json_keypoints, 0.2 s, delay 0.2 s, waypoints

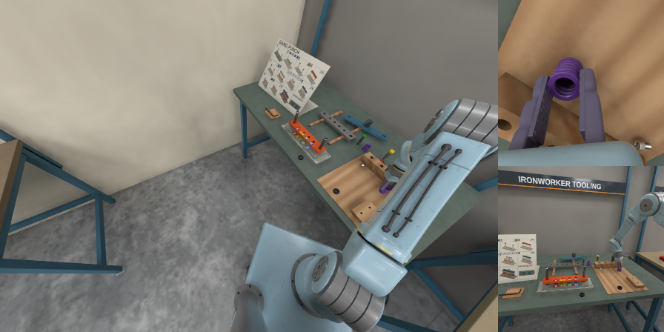R 518 -230 35, -26 -4 -97, -16 99 0, 27. Camera 5 210 700, 51 20 -84, 36 -93 0
{"arm": {"points": [549.4, -225.3, 151.2, 522.2, -253.4, 35.3, 514.8, -207.4, 35.3]}}

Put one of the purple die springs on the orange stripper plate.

{"arm": {"points": [561.0, -191.7, 189.1, 531.8, -207.1, 73.3, 528.5, -186.5, 73.2]}}
